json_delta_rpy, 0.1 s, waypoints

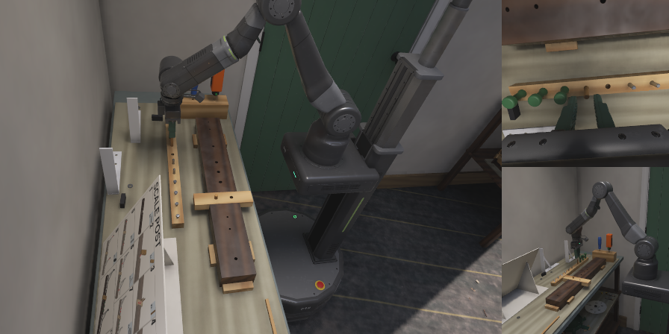R 589 -104 101, 0 0 -100, 0 100 0, 26. Base. Camera 645 829 871, -27 -67 -69, -96 21 17

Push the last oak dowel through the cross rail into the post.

{"arm": {"position": {"x": 0.2, "y": 0.0, "z": -3.4}, "rotation": {"roll": -0.2, "pitch": -0.3, "yaw": -0.2}}, "base": {"forward": -0.1, "left": 0.1, "turn_left": 0.0}}
